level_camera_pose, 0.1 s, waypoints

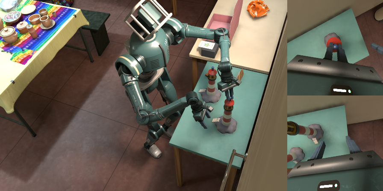R 183 1459 965, 39 91 -16, -37 0 -93, 67. L 334 1419 1097, 15 93 -33, -91 0 -41, 15. Base. Camera 1713, -10 77 63, 99 13 0
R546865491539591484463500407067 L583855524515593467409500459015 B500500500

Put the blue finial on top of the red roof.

R546865491538591485463500407067 L584855524515593467409500459034 B500499500
